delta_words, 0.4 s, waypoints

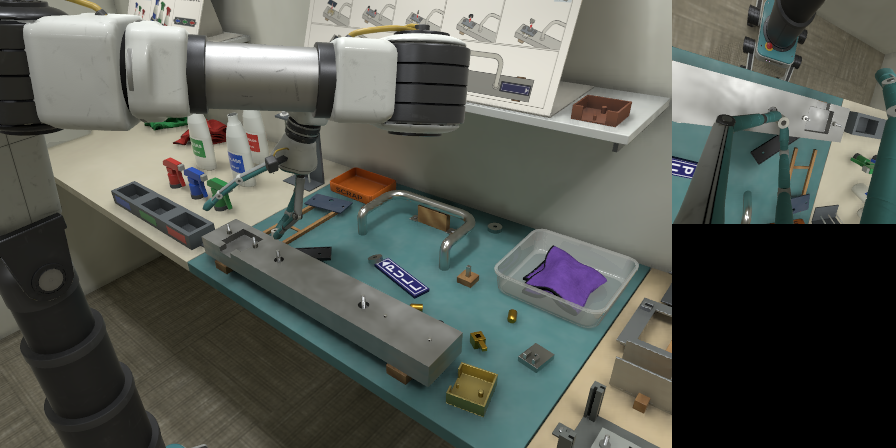R -162 540 875, -36 93 -1, -50 -18 85, 96, tips 0 -11 199, 116 67 179, -15 9 201. Base. Camera 672, -4 52 85, 100 8 0

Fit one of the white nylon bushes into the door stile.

R left 4 down 14 near 5 cw 6 tipleft 1 close 15t500507498i499500501m509491497 B500500500
